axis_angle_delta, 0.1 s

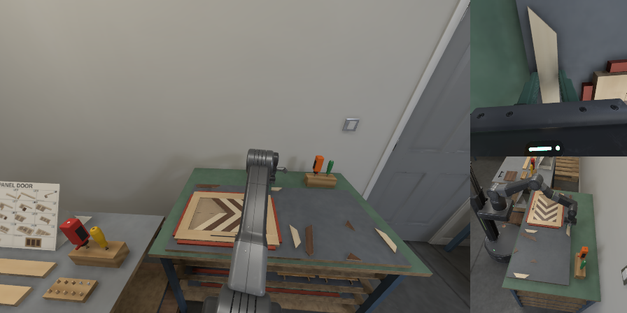R 769 -157 834, 0 0 -100, -100 -1 0, 30. Base. Camera -76 6 1517, 88 6 -47, 7 -100 0

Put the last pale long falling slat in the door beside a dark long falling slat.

position: -0.1 0.1 1.8; rotation: -0.32 -0.94 -0.08 0.1; gripper: 0.0
base: 0.0 0.0 0.0
